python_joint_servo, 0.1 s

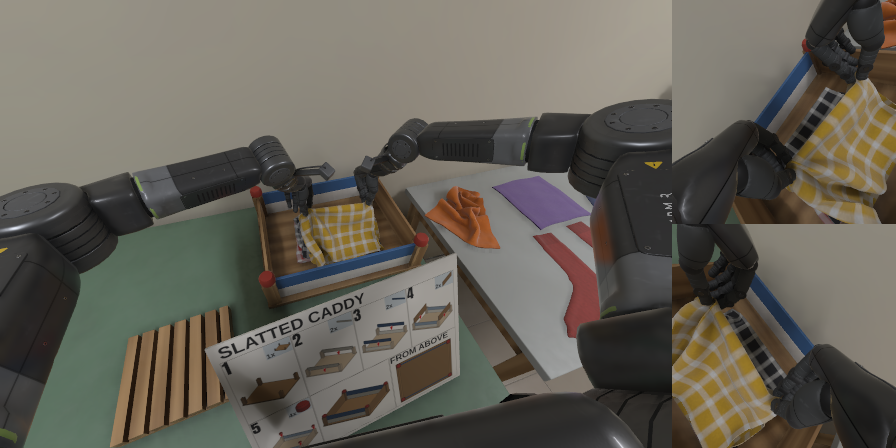R joints 101 39 -118 83 96 -41 17, 566 -187 154, -13 -1 -99, 87 47 -12, 0, tips 15 35 125, 19 49 125, 4 46 125, -13 47 122, -28 50 109. L joints 85 17 -93 81 65 -63 53, 548 -14 155, -13 -1 -99, -94 32 12, 0, tips 17 -43 124, 21 -60 124, 4 -51 127, -13 -50 122, -28 -51 109. Torso joints 393. Base. Head -10 48. Camera 72 -15 624, 66 -12 -74, -17 -98 0
right.servo_j([1.768, 0.680, -2.059, 1.456, 1.671, -0.713, 0.290])
right.gripper.move(0.000)
right.move_thumb(0.015, 0.035, 0.125)
right.move_index(0.019, 0.049, 0.125)
right.move_middle(0.004, 0.046, 0.125)
right.move_ring(-0.013, 0.047, 0.122)
right.move_little(-0.028, 0.050, 0.109)
left.servo_j([1.490, 0.297, -1.619, 1.414, 1.130, -1.098, 0.921])
left.gripper.move(0.000)
left.move_thumb(0.017, -0.043, 0.124)
left.move_index(0.021, -0.060, 0.124)
left.move_middle(0.004, -0.051, 0.127)
left.move_ring(-0.013, -0.050, 0.122)
left.move_little(-0.028, -0.051, 0.109)
torso.move(0.393)
base.move(0.000, 0.000, 0.000)
head.move(-0.174, 0.836)

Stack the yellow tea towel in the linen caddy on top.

right.servo_j([1.725, 0.647, -2.036, 1.378, 1.707, -0.716, 0.233])
right.move_thumb(0.017, 0.054, 0.118)
right.move_index(0.020, 0.037, 0.120)
right.move_middle(0.004, 0.042, 0.123)
right.move_little(-0.028, 0.049, 0.109)
left.servo_j([1.470, 0.274, -1.618, 1.340, 1.144, -1.075, 0.870])
left.move_thumb(0.017, -0.056, 0.119)
left.move_index(0.021, -0.054, 0.122)
left.move_middle(0.005, -0.043, 0.123)
left.move_ring(-0.013, -0.049, 0.122)
left.move_little(-0.027, -0.051, 0.109)
